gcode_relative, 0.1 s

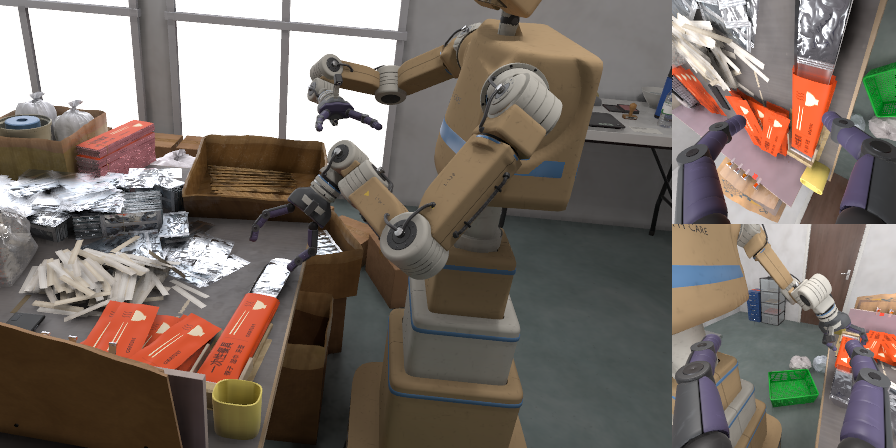R 330 -93 288, -35 93 -7, 93 36 0, 126, tips 0 -74 146, 0 74 147. L 449 241 123, 57 32 -76, -82 11 -56, 79, tips 0 48 146, 0 -48 146. Camera 291 1254 725, 3 -89 -46, -99 -7 7

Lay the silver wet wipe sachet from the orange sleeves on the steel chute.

M2
